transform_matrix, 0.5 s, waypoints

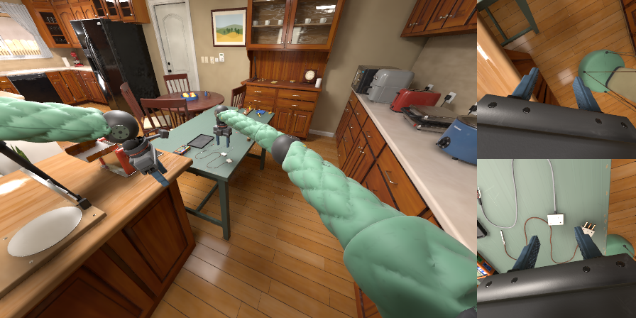R 1067 -74 891, -3 2 -100, -58 -82 0, 62. L 616 173 1043, 8 -29 -95, -96 -26 0, 62. Camera 153 -11 1423, 80 -15 -58, -18 -98 1
right matrix: 0.815 -0.579 -0.034 1.067 -0.579 -0.815 0.021 -0.074 -0.040 0.003 -0.999 0.891; gripper: 0.062
left matrix: 0.253 -0.964 0.078 0.616 -0.921 -0.264 -0.286 0.173 0.297 0.000 -0.955 1.043; gripper: 0.062

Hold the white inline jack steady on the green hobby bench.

right matrix: 0.693 -0.720 -0.021 1.072 -0.720 -0.693 0.022 -0.073 -0.031 0.000 -1.000 0.865
left matrix: 0.333 -0.936 0.113 0.622 -0.890 -0.352 -0.289 0.169 0.311 -0.005 -0.951 1.044
